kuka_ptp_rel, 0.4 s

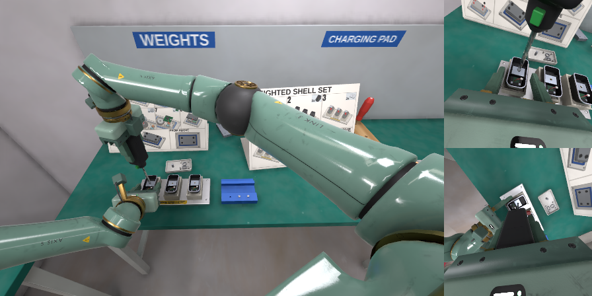R joints 91 -1 -79 51 -141 117 -35, 575 -1 204, 0 0 -100, 73 -69 0, 42. L joints 85 17 -123 95 14 -60 -53, 559 7 56, 77 -35 -53, -42 -91 0, 54. Torso joints 337. Base. Head -29 44. Camera 139 -39 577, 63 -34 -70, -48 -88 0

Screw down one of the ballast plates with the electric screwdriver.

R: PTP_REL {A1 -1.22, A2 -0.49, A3 -0.37, A4 -1.13, A5 -0.24, A6 -1.58, A7 0.15}
R: GRIP(31.7)
L: PTP_REL {A1 0.03, A2 -0.09, A3 -0.04, A4 -0.33, A5 -0.01, A6 0.38, A7 -0.08}
